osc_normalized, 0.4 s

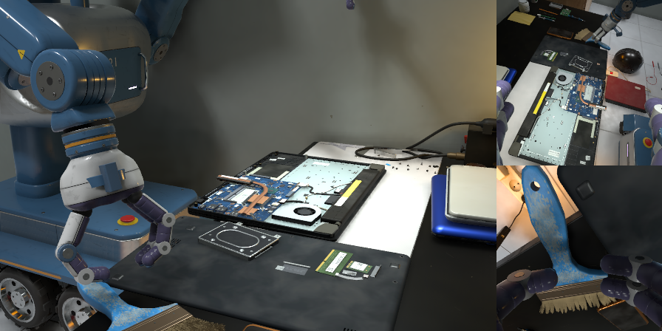R 580 -535 44, 30 -10 -95, 48 87 6, 37, tips 0 -27 130, 12 26 131, -12 26 130. L 613 52 364, 9 -82 -57, -98 -18 11, 126, tips 0 75 145, 12 -74 147, -12 -74 147. Camera 936 -958 349, -40 86 -31, 91 42 -1

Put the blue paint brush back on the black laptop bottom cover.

[-0.031, -0.082, -0.019, -0.050, 0.050, 0.184, 0.42, 0.000, 0.000, 0.000, 0.000, 0.000, 0.000, 0.000, 0.000, 0.000, 0.000, 0.000, 0.000, 0.000, 0.000, 0.000, -1.00, 0.000, 0.000, 0.000, 0.000, 0.000, 0.000, 0.000, 0.000, 0.000]
